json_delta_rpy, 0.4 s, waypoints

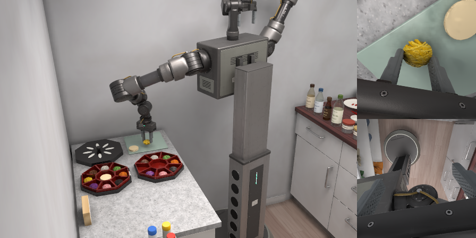R 231 -274 1537, 0 0 -100, 0 -100 0, 110. L 358 384 913, 0 0 -100, 89 46 0, 41. Base. Camera -1351 1306 1936, 75 -51 -42, -57 -82 -3

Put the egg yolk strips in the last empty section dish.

{"right": {"position": {"x": -1.1, "y": -0.1, "z": 0.1}}, "left": {"position": {"x": -116.5, "y": 85.8, "z": 14.2}, "rotation": {"roll": -0.2, "pitch": 0.0, "yaw": 2.3}, "grip": 0.35}, "base": {"forward": 0.0, "left": 0.1, "turn_left": 0.0}}
